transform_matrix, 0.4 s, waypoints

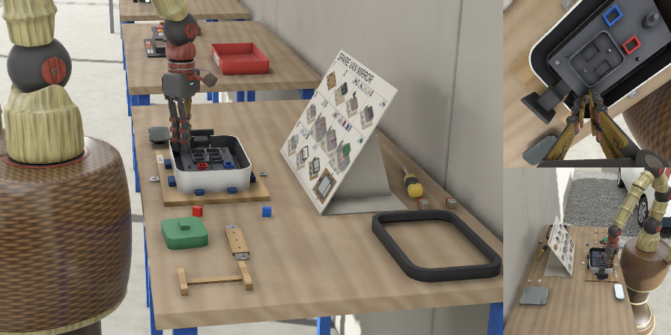R 387 59 59, 0 0 -100, -86 -52 0, 7. Base. Camera -467 -1617 658, 50 80 -33, 85 -53 1
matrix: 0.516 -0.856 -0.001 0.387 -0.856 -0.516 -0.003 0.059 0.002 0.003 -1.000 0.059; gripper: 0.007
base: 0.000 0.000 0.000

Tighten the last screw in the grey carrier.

matrix: -0.340 -0.940 0.002 0.393 -0.940 0.340 -0.003 0.060 0.002 -0.003 -1.000 0.059; gripper: 0.005
